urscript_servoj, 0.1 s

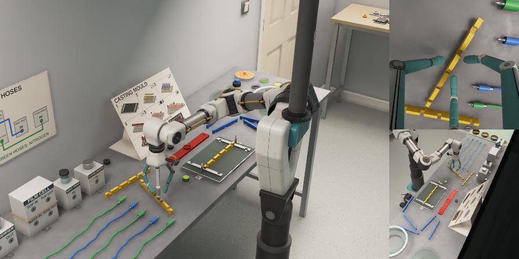R joints 63 28 -83 111 65 -93 18, 494 -23 44, 0 0 -100, 46 89 0, 41, tips 0 -27 200, 24 14 200, -23 13 200. Torso joints 502. Base. Camera -418 1357 1298, 41 -76 -51, -88 -48 0
servoj([1.0994, 0.4893, -1.4490, 1.9307, 1.1415, -1.6202, 0.3153])
rq_move(195)
set_thumb([0.000, -0.027, 0.200])
set_index([0.024, 0.014, 0.200])
set_middle([-0.023, 0.013, 0.200])
set_torso([0.502])
set_base([0.000, 0.000, 0.0000])

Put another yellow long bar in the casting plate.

servoj([1.0941, 0.4899, -1.4531, 1.9279, 1.1350, -1.6147, 0.3137])
rq_move(196)
set_thumb([0.000, -0.027, 0.199])
set_index([0.023, 0.014, 0.200])
set_middle([-0.024, 0.013, 0.199])
set_base([0.000, 0.000, 0.0001])
